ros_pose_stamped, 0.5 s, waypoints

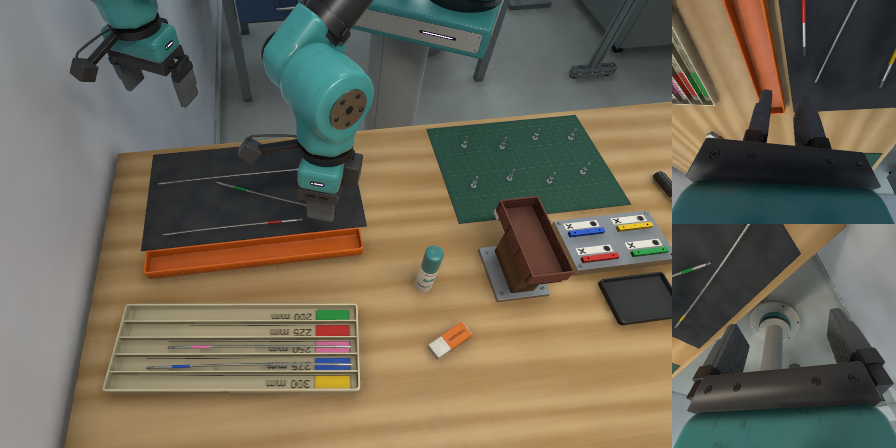R 688 -225 131, 0 0 -100, 0 -100 0, 94. L 769 93 77, 10 -1 -99, -98 -17 -10, 29. Camera 1127 255 605, -52 -21 -83, -37 93 0
right_pose: {position: {x: 0.6883, y: -0.2252, z: 0.1308}, orientation: {x: -1.000, y: 0.000, z: 0.000, w: 0.000}}
right_gripper: {position: 0.0940}
left_pose: {position: {x: 0.7687, y: 0.0931, z: 0.0774}, orientation: {x: -0.764, y: 0.643, z: -0.043, w: 0.028}}
left_gripper: {position: 0.0287}

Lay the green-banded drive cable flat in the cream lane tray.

right_pose: {position: {x: 0.6883, y: -0.2253, z: 0.1308}, orientation: {x: -1.000, y: 0.000, z: 0.000, w: 0.000}}
left_pose: {position: {x: 0.7309, y: 0.0693, z: 0.0434}, orientation: {x: -0.747, y: 0.664, z: -0.001, w: 0.004}}
